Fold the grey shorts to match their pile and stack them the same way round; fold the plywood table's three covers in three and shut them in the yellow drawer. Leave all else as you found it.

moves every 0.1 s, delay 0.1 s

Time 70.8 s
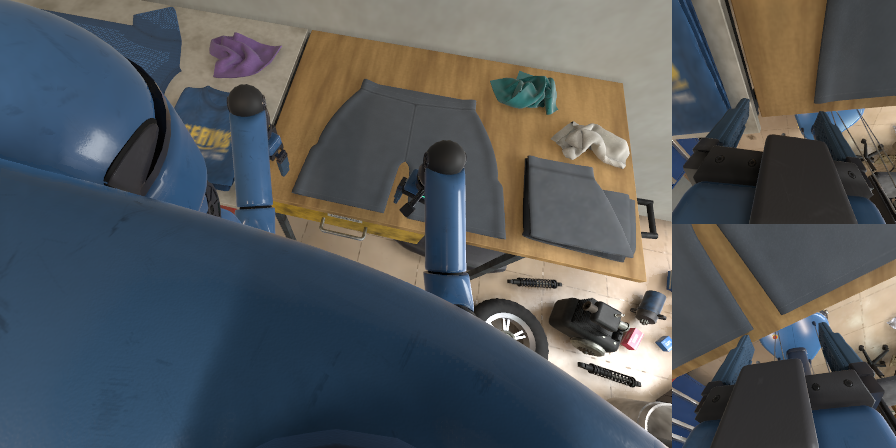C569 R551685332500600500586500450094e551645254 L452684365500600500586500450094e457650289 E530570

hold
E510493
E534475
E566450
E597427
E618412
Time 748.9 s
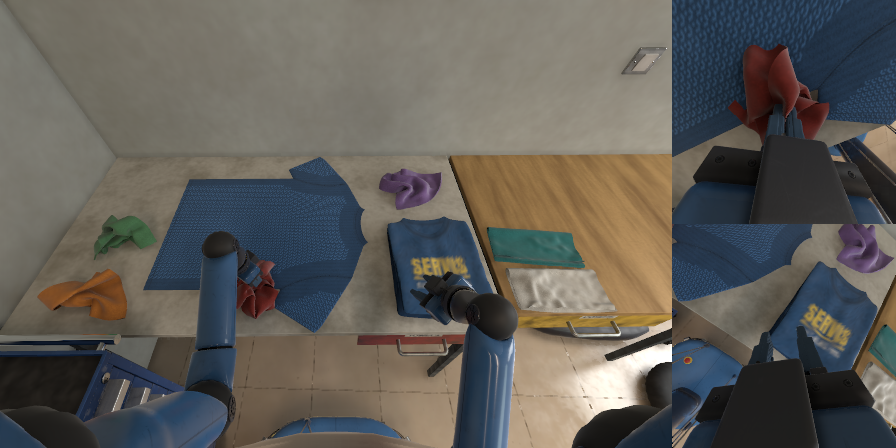C551 R549665335478576561569468565036e549653227 L440698356512598516581500441006e442652268 E500552

L502473504506501496500
L502471505506501495500
L502469505506501495500
L502468506507501495500
L503467506507501494500
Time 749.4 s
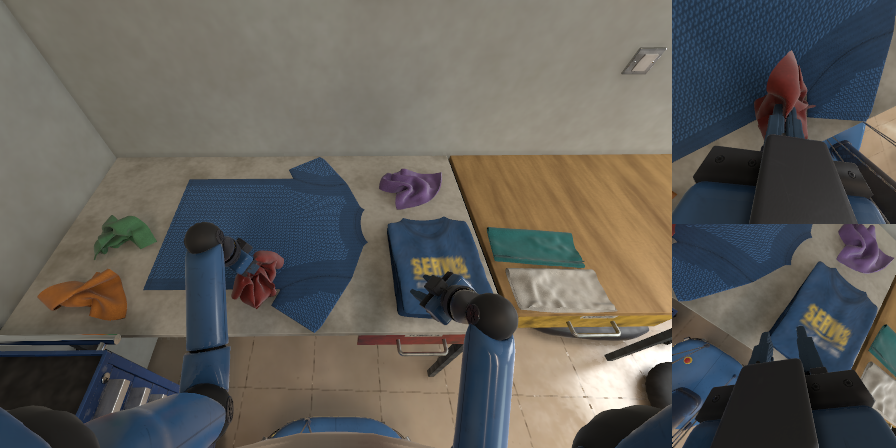C551 R549665335478576561569468565036e549653227 L441683359520594526580500440006e441652268 E500552

L503467506506501494500
L503468506506501495500
L503469506507501495500
L503470506506501495500
L504472506505501495500
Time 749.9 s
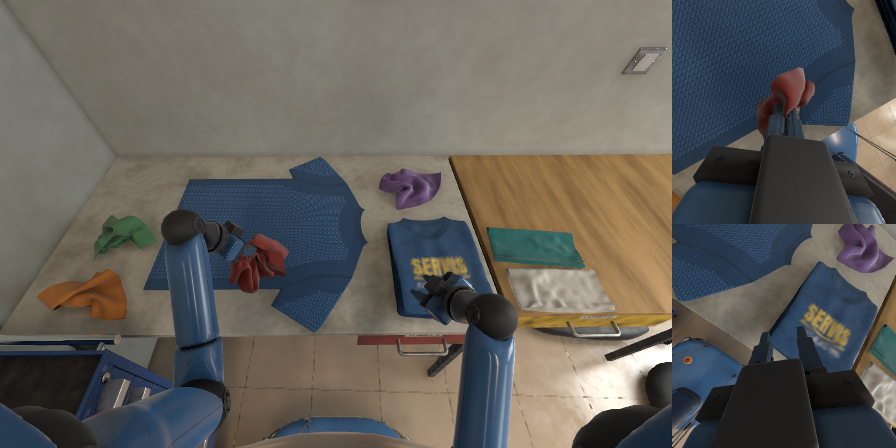C551 R549665335478576561569468565036e549653227 L442665362530588538579499439006e439652270 E500552

L505474507505501496500
L506475508505501496500
L508474509505500496500
L510472510505500496500
L512471512506501496500
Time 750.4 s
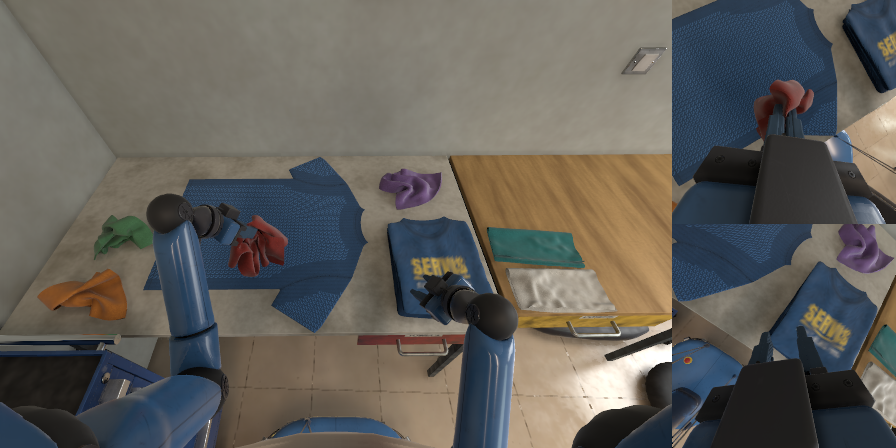C551 R549665335478576561569468565036e549653227 L446649367537580546578499438006e438649277 E500552

L514471512506501495500
L516470513506501495500
L517470513505501496500
L517471513505501496500
L518471513506501495500
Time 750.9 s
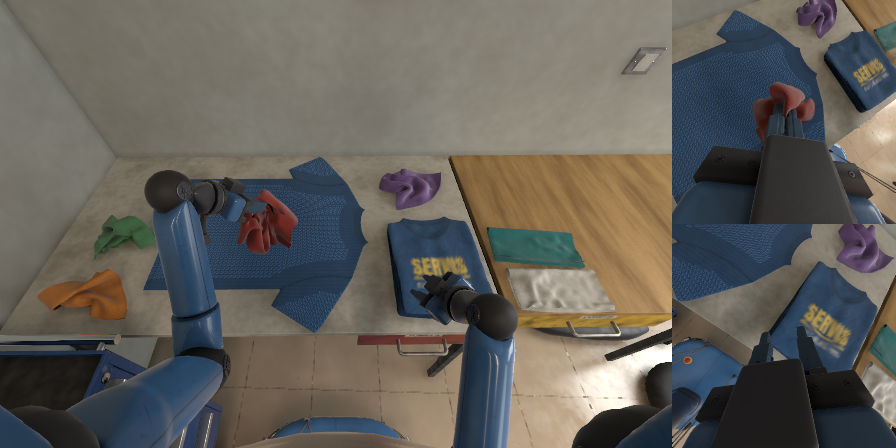C551 R549665335478576561569468565036e549653227 L454634374544573553577500436006e438646284 E500552

L518472513505500495500
L517473513505500496500
L516475512505501497500
L515477511504501497500
L515480510504500497500
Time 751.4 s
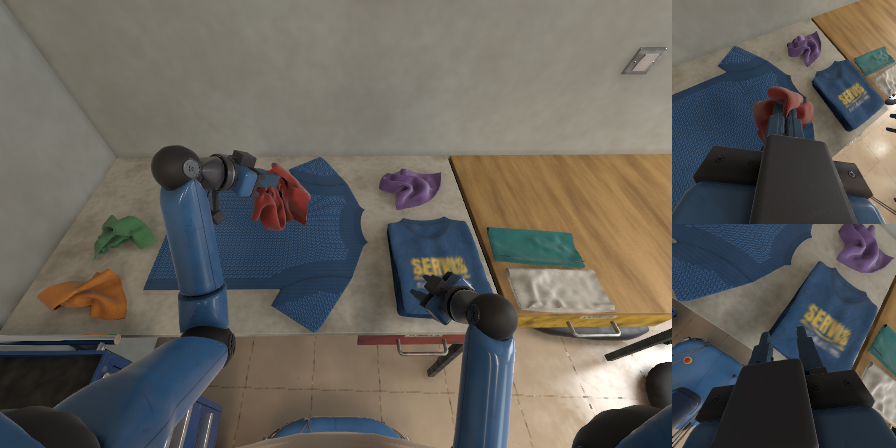C551 R549665335478576561569468565036e549653227 L464619381550564559576500435006e439642293 E500552

L513482509504500497500
L511485507503500497500
L509487505502501498500
L506491504502501499500
L503495503
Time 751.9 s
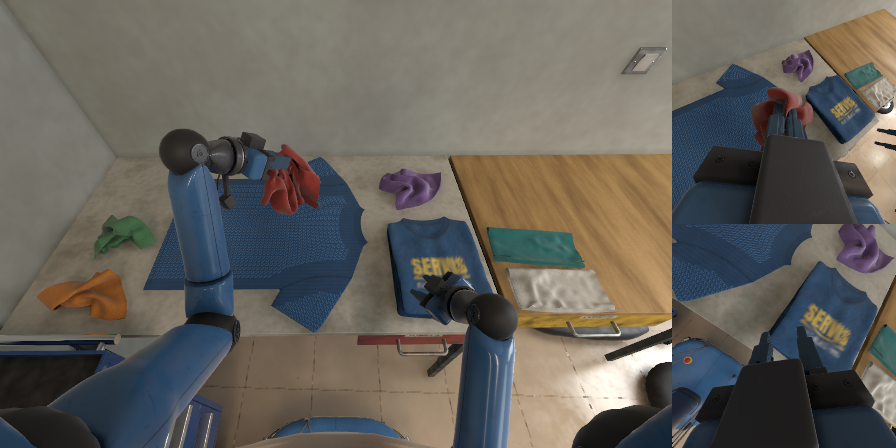C551 R549665335478576561569468565036e549653227 L470611385553558562576500435006e441639298 E500552

hold
L500499500
hold
hold
hold
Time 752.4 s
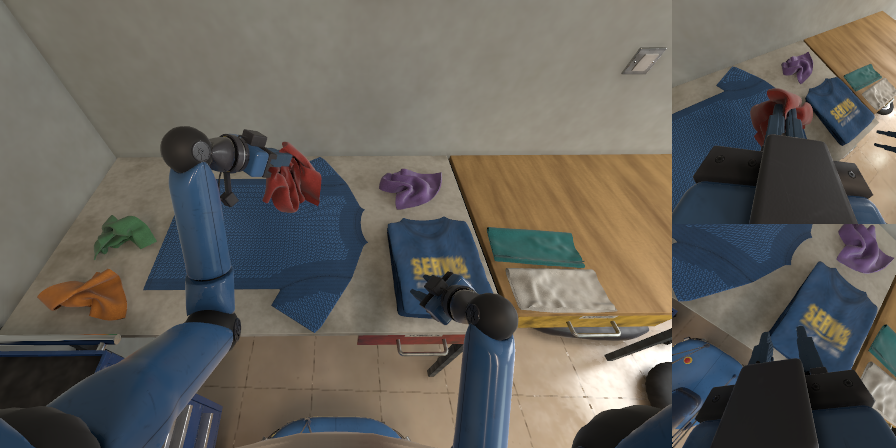C551 R549665335478576561569468565036e549653227 L471610386553558562576500435006e442638299 E500552

hold
hold
hold
hold
hold
hold
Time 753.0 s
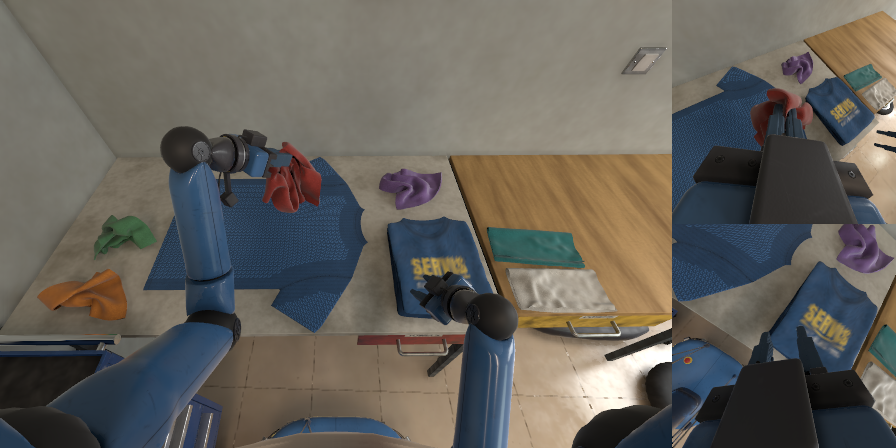C551 R549665335478576561569468565036e549653227 L471610386553558562576500435006e442638299 E500552

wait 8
B500496500
B500492500
B500488500
B500484500
B500480500
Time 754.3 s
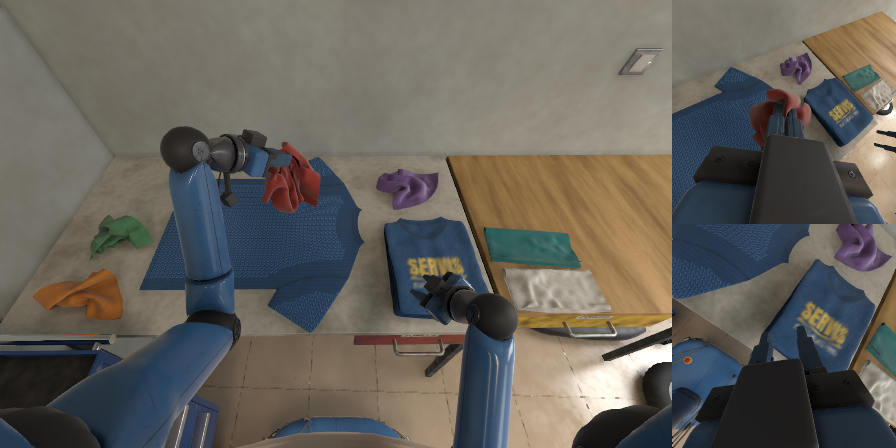C551 R550665335479576561569468565036e549653227 L471610386553557562576500435006e441638299 E500552

B500476500
B500473500
B500470500
B500466499
B500463499
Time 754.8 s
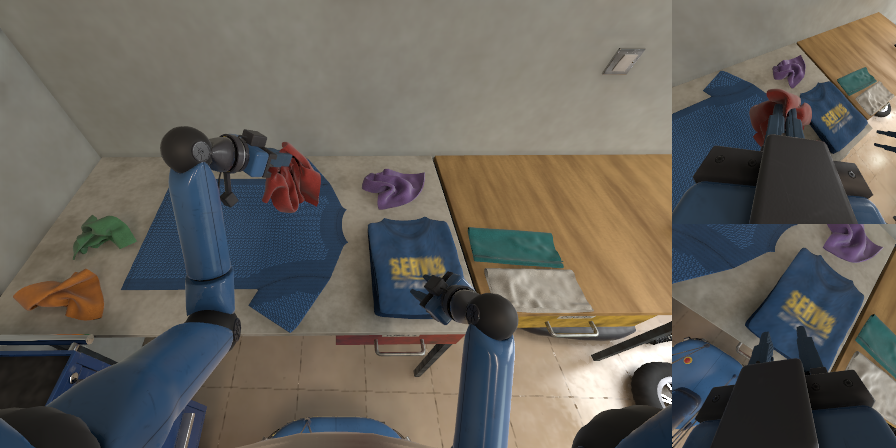C551 R549665335479576561569468565036e548653227 L471610386553557562576500435006e440638299 E500552

B500459500
B500456500
B500454500
B500452500
B499449500
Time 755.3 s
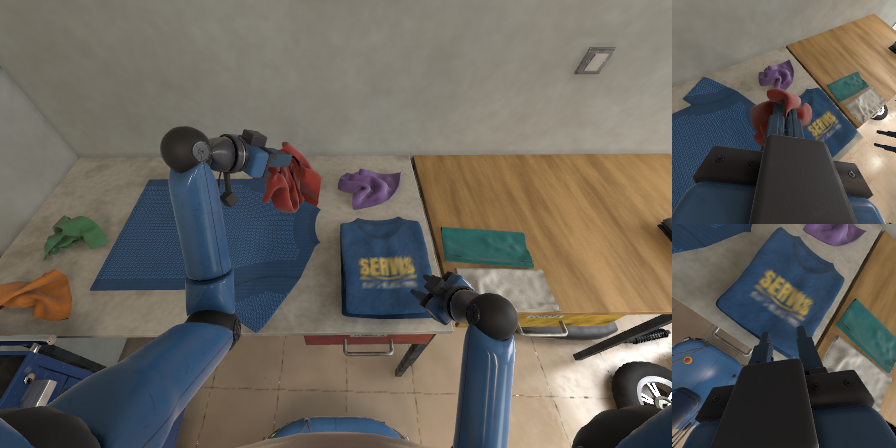C551 R549665335478576561569468565036e546653227 L471610386553558562576500435006e439638299 E500552

B499446499
B500444499
L502499499 B500443500
B500441500
B500440499
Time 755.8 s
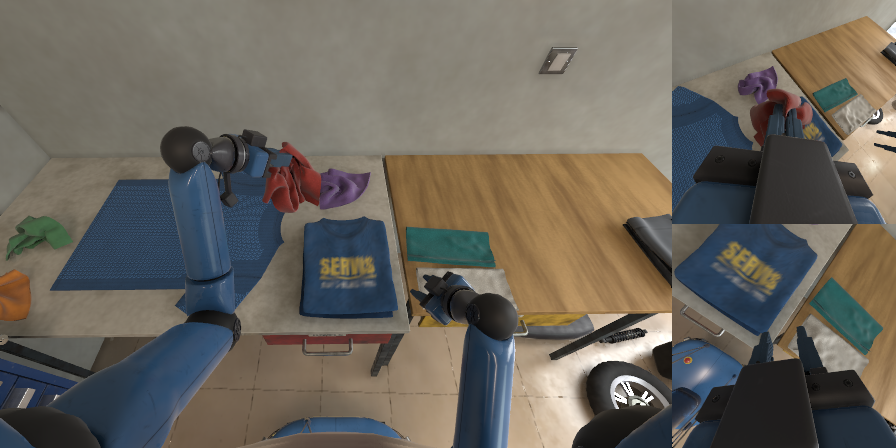C551 R549665335478576561569468565036e546653227 L471610386553558562576500435006e438638299 E500552

B500439500
B500438500
B500437499
B500437499
B500436500
